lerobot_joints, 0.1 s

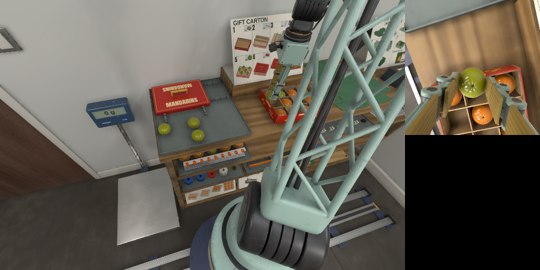R joints 49 24 120 2 36 -100, 439 -460 124, 1 2 -100, 76 -65 -1, 51. Torso joints 78. Camera 44 171 640, 53 -32 -79, -52 -86 0
{"j1.pos": 48.9, "j2.pos": 24.4, "j3.pos": 120.1, "j4.pos": 1.8, "j5.pos": 36.2, "j6.pos": -100.1, "grip.pos": 29, "t1.pos": 77.8}

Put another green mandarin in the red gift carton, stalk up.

{"j1.pos": 50.7, "j2.pos": 25.7, "j3.pos": 118.6, "j4.pos": 0.0, "j5.pos": 35.7, "j6.pos": -100.3, "grip.pos": 27, "t1.pos": 77.9}
